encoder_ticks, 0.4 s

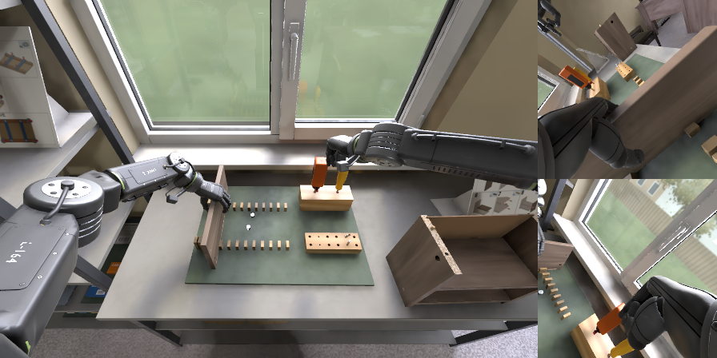R joints 98 52 -110 107 50 -40 57, 593 -167 1054, 19 7 -98, 92 34 20, 0, tips 18 37 68, 15 40 105, 5 37 62, -9 34 56, -19 32 50. L joints 75 26 -112 45 -36 56 84, 585 173 856, 0 1 -100, 1 100 1, 40, tips 13 -13 105, 18 -65 105, 3 -66 105, -10 -66 102, -23 -68 92. Torso joints 801. Base. Head 0 46. Camera 136 0 1472, 69 0 -72, 0 -100 0
3163,2636,800,3261,2621,1595,2697,0,18,37,68,15,40,105,5,37,62,-9,34,56,-19,32,50,2898,2347,777,2558,1638,2688,3006,40,13,-13,105,18,-65,105,3,-66,105,-10,-66,102,-23,-68,92,801,0,0,2048,2047,2572

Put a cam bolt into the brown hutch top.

3163,2636,800,3260,2621,1595,2697,0,18,37,68,14,40,105,5,37,62,-9,34,56,-18,32,50,2895,2345,778,2552,1638,2688,3004,36,13,-16,105,18,-62,105,3,-63,105,-10,-63,102,-23,-68,92,801,0,0,2048,2047,2572
